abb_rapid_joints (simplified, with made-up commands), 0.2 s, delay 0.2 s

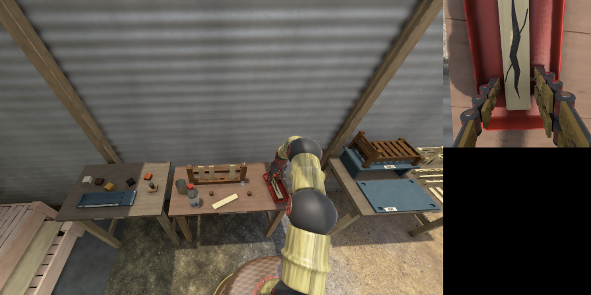R joints 24 59 26 60 0 35 -26, 675 -281 27, 1 0 -100, -5 100 0, 47. Torso joints 261. Camera 60 175 1083, 67 -10 -73, -15 -99 0
MoveAbsJ [23.6,58.8,25.5,59.5,0.1,35.4,-26.3], v10, fine, tool0;
g_MoveTo 46.8;
Set_torso [260.7];

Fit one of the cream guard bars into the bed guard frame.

MoveAbsJ [23.6,55.7,25.6,61.5,0.1,36.6,-21.3], v150, fine, tool0;
